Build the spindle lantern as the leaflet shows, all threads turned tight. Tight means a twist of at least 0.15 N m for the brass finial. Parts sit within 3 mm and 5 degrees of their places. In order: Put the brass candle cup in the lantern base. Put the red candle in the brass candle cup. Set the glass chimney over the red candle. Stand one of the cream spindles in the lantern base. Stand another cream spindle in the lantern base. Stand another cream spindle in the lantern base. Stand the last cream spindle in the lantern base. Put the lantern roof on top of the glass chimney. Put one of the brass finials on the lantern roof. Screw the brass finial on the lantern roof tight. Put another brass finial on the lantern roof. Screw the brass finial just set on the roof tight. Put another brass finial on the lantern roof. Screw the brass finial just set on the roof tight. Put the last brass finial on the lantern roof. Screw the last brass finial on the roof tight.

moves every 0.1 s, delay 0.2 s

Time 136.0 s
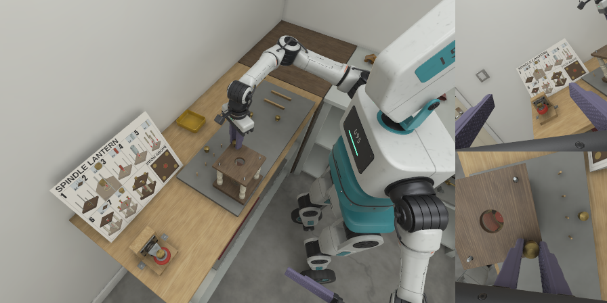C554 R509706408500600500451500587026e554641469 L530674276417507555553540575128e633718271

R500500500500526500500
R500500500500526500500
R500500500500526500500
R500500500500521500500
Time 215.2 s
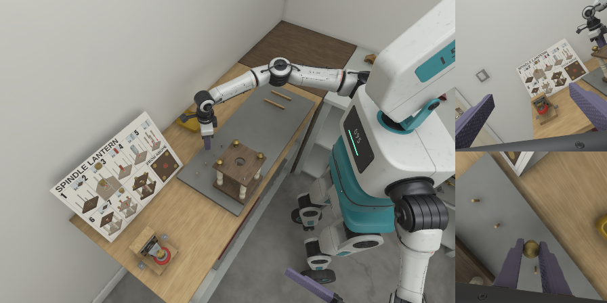C554 R480731426499600500477500597026e548652458 L530674276417507555553540575128e633718272

R514469480500481499500
R514469480500481500500
R514470480500481500500
R514470480500481499500
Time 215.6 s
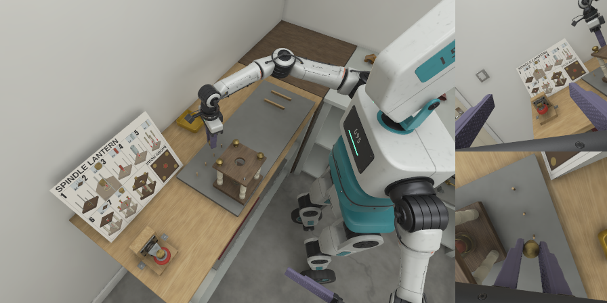C554 R486717417500600500450500587026e549645458 L530674276417507555553540575128e633718272

R514470480500481499500
R514469480500482500500
R514469480500482500500
R514470480500481499500
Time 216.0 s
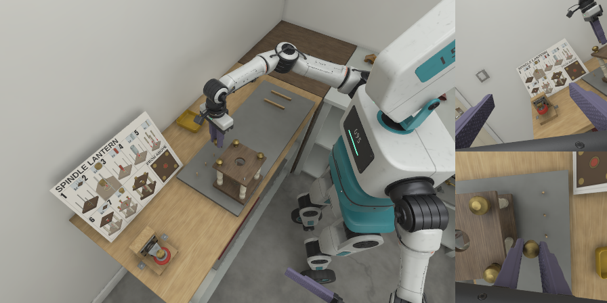C554 R492703408500600500427500569026e550638456 L530674276417507555553540575128e633718272

R514470480500481499500
R513470480500481500500
R513470480500481500500
R514470480500482500500
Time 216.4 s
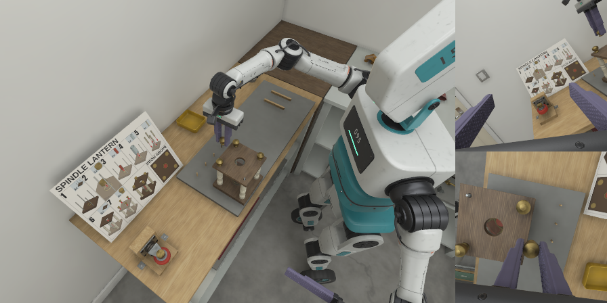C554 R498690399500600500411500545026e551632451 L530674276417507555553540575128e633718272

R515477479500482500500
R515487478500481500500
R515500477500481499500
R516512475500482499500
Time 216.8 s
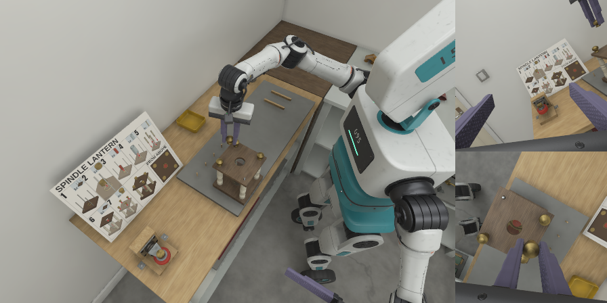C554 R504679390499600500402499517026e552628445 L530674276417507555553540575128e633718271

R517521475500482500500
R518523475499481500500
R516524478499484500500
R512527483500488500500
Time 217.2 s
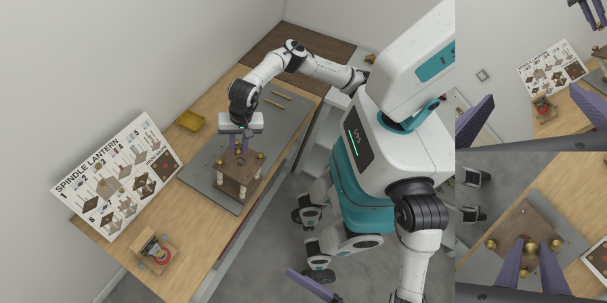C554 R512685379500600501401500489026e551631441 L530674276417507555553540575128e633718271

R507526489500492500500e497509496
R503521495e498507500
R501513499e498506501
Re499502501
